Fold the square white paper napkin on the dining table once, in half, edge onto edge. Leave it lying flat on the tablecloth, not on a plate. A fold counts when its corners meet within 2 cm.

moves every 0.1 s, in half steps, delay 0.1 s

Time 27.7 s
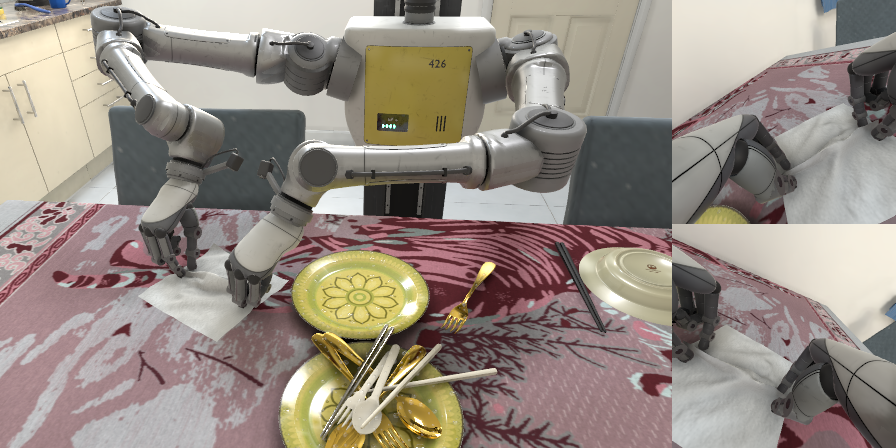C532 R434625417511599490445498417000t516537635i517560636m507547580r489543571e392547508 L465625397482598511556501583002t516464635i517439636m507453580r489457571e575570413

Ri501493499 L500504500t501494500i501506500
Ri501494499 Lt501493499i500506499
L500504500t501492499i500505499
Rt501505499i500499500 Lt502492500i501504499
Rt501512497i501493497m500500498r500500498 L502502500t501495498
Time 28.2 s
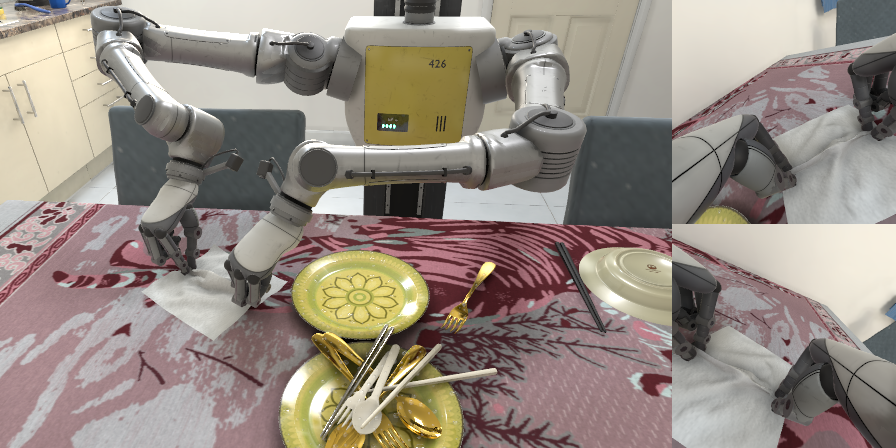C532 R434625417511599490445498417000t516537635i519553635m507547580r489543571e392547508 L465625396482598511556500583000t517461636i518445636m507453580r489457571e575570413

Rt502518495i502488495m500500496r500500497 Lt502488496i502510497m500500498r500499498
Rt502518494i503486494r500500497 Lt502482494i502516494m500500496r500500497
Rt502518494m500500497r500500497 Lt502480494i502516493r500500497
Rt502517495m500500497r500500497 Lt502480493m500500497r500500497
Rt501515495i494489495m500500497r500500497 Lt502481493m500500497r500500497
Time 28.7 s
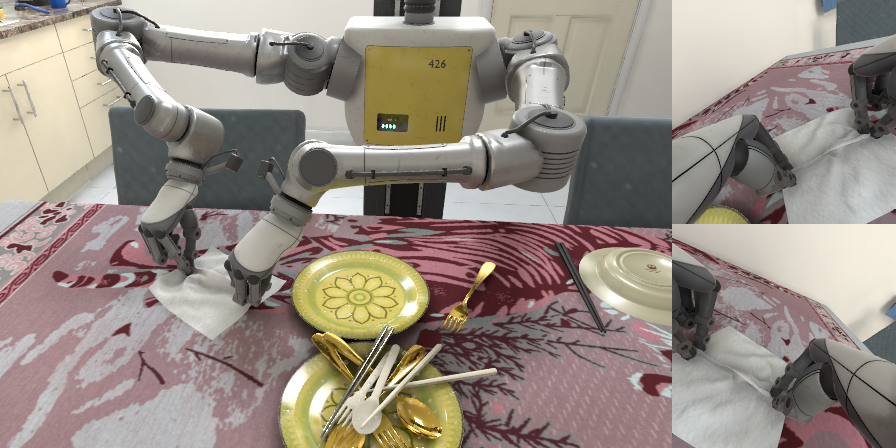C532 R434625417511599490445498417000t517542634i527550634m507547575r489543566e392547508 L465625396482598511556500583000t517459635i525448635m507453576r489456567e575570413

R502502500t501515495m500500497r500501497 Lt502482494i496514494m500500497r500500497
Rt501514495i496487494m500500497r500501497 Lt502483494m500500497r500499497
Rt501515495m500500497r500501497 Lt502483494i494512494m500500497r500499497
Rt501515495m500500497 Lt502482494m500500497r500499497
Rt501515495m500501498r500501498 Lt502482494m500500497
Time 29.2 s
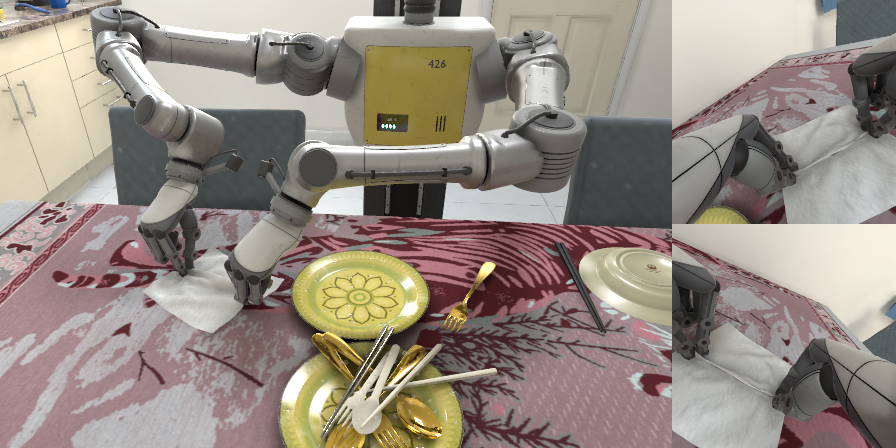C532 R434625416510599490445497417000t517541634i518555636m507547570r489545562e392547508 L465625396482598511556501583000t517459635i528450634m507452571r489455563e575570413

Rt501515495m500501498 L500502502t502482494m500499497r500499498
Rt501515495m500501499r500502499 Lt502482494
Rt501515495m500501499 Lt502482494i495513494r500498499
Rt501515495 Lt502481494
Rt501515495 Lt502481494
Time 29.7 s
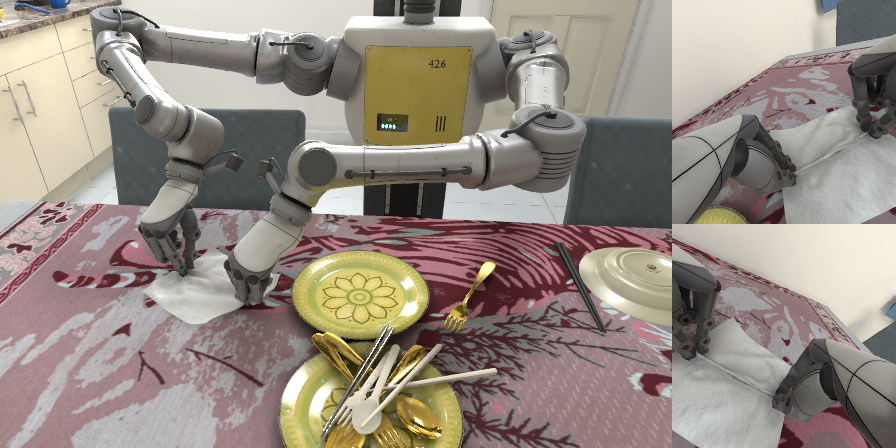C532 R434625416510599490445497417000t517541634i518555636m507549568r489547560e392547508 L464625396482598511556501583000t517461636i519448635m507452568r489453560e575570413

Rt501515495 L502504502t502479493i502516493
Rt501515495 Lt503479493
Rt502515495 Lt502479493
Rt502515495 Lt503480493
Rt502515495 Lt502480493
Rt502515495 Lt502480493
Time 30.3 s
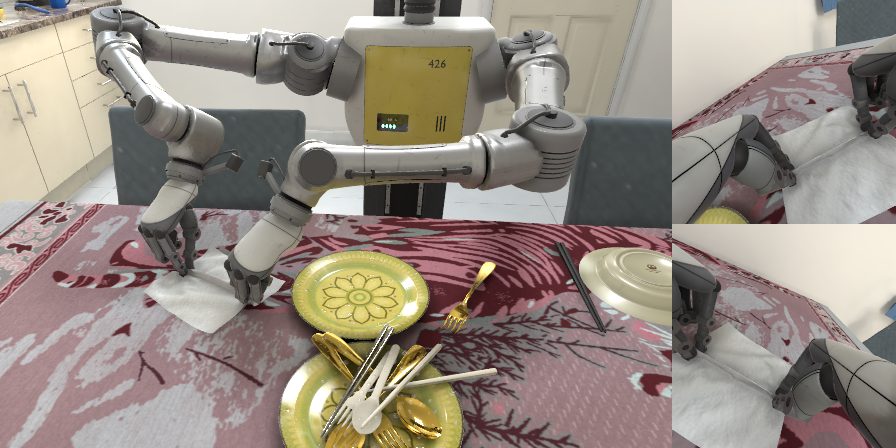C532 R434625416510599490445497417000t517541634i518555636m507549568r489547560e392547508 L464625396482598511556501583000t517460635i521447635m507452568r489453560e575570413

Rt502515495 Lt502480493
Rt502515495 Lt502480494
Rt502515495 Lt502480494
Rt502515495 Lt502481493
Rt502515495 Lt502481493
Rt502515495 Lt502481493
Rt502515495 Lt502481493
Rt502515495 Lt502481493
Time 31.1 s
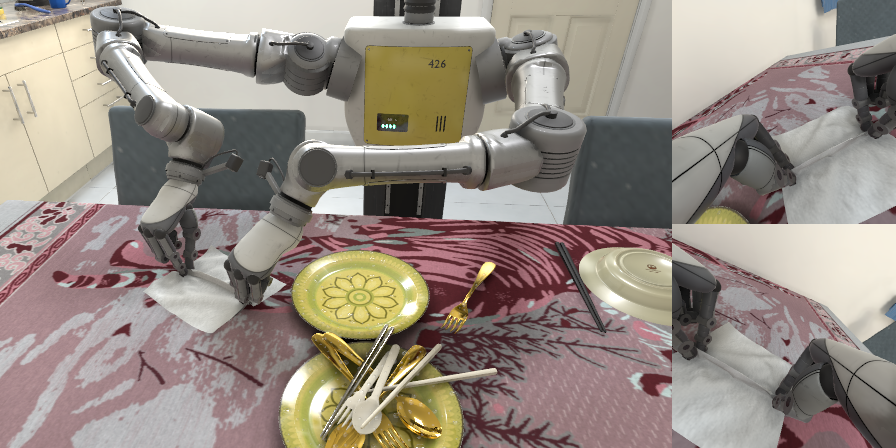C532 R434625416510599490445497417000t517541634i518555636m507549568r489547560e392547508 L464625396482598511556501583000t517459635i521446636m507452568r489453560e575570413

Rt502515495 Lt502481493
Rt502515495 Lt502481494
Rt502515495 Lt502481494
Rt502515495 Lt502481494
Rt502515495 Lt502481493
Rt502515495 Lt502481493
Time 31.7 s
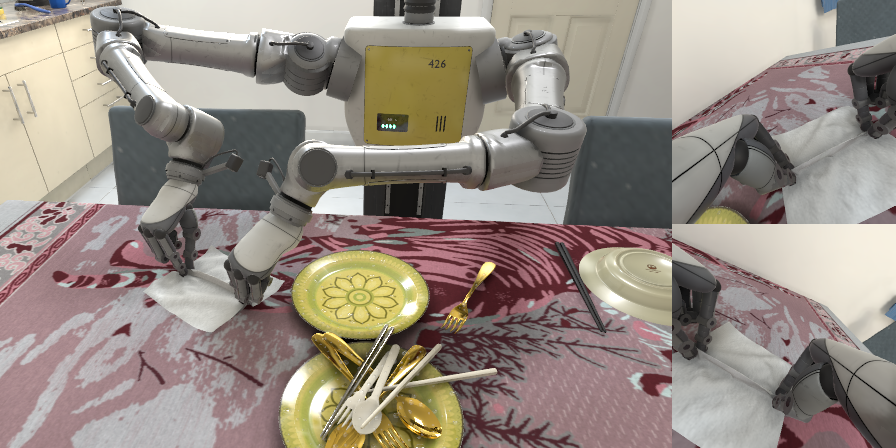C532 R434625416510599490445497417000t517541634i518555636m507549568r489547560e392547508 L464625396482598511556501583000t517458635i521445636m507452568r489453560e575570413

Rt502515495 Lt502481493
Rt502515495 Lt502481493
Rt502515495 Lt502481493
Rt502515495 Lt502481493
Rt502515495 Lt502482493
Rt502515495 Lt502482493
Rt502515495 Lt502481494
Rt502515495 Lt502481494
Rt502515495 Lt502481494
Rt502515495 Lt502482493
Rt502515495 Lt502482493
Rt502515495 Lt502482493
Rt502515495 Lt502481494
Rt502515495 Lt502481494
Rt502515495 Lt502481494
Rt502515495 Lt502482493
